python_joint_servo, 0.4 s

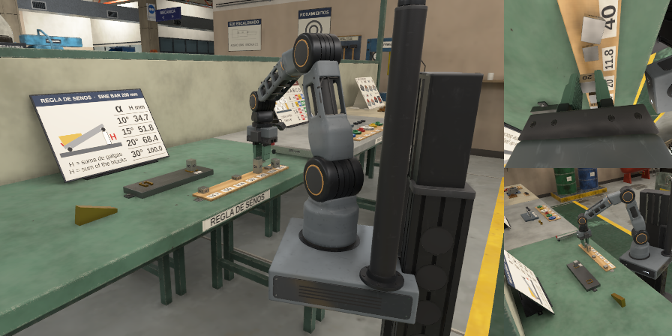R joints 50 11 110 0 59 -119, 319 -307 61, 1 0 -100, -93 36 0, 23. Torso joints 389. Base. Camera 27 886 363, 25 -93 -27, -96 -26 0
arm.servo_j([0.872, 0.191, 1.929, 0.007, 1.021, -2.083])
arm.gripper.move(0.023)
torso.move(0.389)
base.move(0.000, 0.000, 0.000)

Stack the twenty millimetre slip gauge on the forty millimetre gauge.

arm.servo_j([0.836, 0.152, 1.836, 0.007, 1.152, -2.045])
arm.gripper.move(0.000)
